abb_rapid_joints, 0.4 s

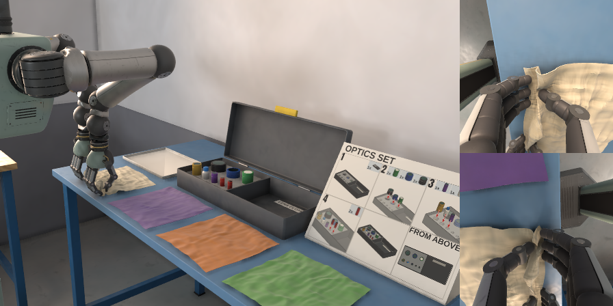R joints 95 5 -123 120 -59 -11 27, 323 -18 16, -1 0 -100, -99 11 1, 11, tips 0 -12 142, 23 15 144, 0 16 145, -23 15 145. L joints 95 26 -126 126 -59 -15 -3, 348 130 16, -1 0 -100, 99 -12 -1, 11, tips 0 12 142, 23 -16 145, 0 -17 145, -23 -16 145. Torso joints 797. Base. Camera -426 -1441 647, 66 69 -30, 73 -69 2
T_ROB_R: MoveAbsJ [94.8,4.9,-123.0,120.1,-58.7,-11.2,26.6], vmax, fine, tool0;
T_ROB_R: g_MoveTo 10.5;
T_ROB_R: Set_thumb [0.0,-12.3,141.8];
T_ROB_R: Set_index [23.0,14.7,144.4];
T_ROB_R: Set_middle [0.0,16.0,144.9];
T_ROB_R: Set_ring [-23.0,15.0,144.9];
T_ROB_L: MoveAbsJ [95.0,26.5,-126.0,126.2,-59.1,-15.0,-2.8], vmax, fine, tool0;
T_ROB_L: g_MoveTo 11.3;
T_ROB_L: Set_thumb [0.0,12.3,141.8];
T_ROB_L: Set_index [23.0,-16.4,144.5];
T_ROB_L: Set_middle [0.0,-16.7,145.0];
T_ROB_L: Set_ring [-23.0,-15.6,145.0];
Set_torso [797.1];
Set_base [0.0,0.0,0.0];

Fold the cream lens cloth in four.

T_ROB_R: MoveAbsJ [94.8,5.0,-123.1,119.9,-58.7,-11.2,26.5], vmax, fine, tool0;
T_ROB_R: g_MoveTo 1.1;
T_ROB_R: Set_thumb [0.0,-7.1,141.3];
T_ROB_R: Set_index [23.0,11.7,144.4];
T_ROB_R: Set_middle [0.0,10.8,144.9];
T_ROB_R: Set_ring [-23.0,10.1,144.9];
T_ROB_L: MoveAbsJ [95.0,26.7,-126.1,126.2,-58.8,-15.2,-3.2], vmax, fine, tool0;
T_ROB_L: g_MoveTo 1.0;
T_ROB_L: Set_thumb [0.0,6.8,140.2];
T_ROB_L: Set_index [23.0,-12.3,144.5];
T_ROB_L: Set_middle [0.0,-11.0,144.6];
T_ROB_L: Set_ring [-23.0,-10.7,144.6];
Set_base [-0.1,0.1,0.0];
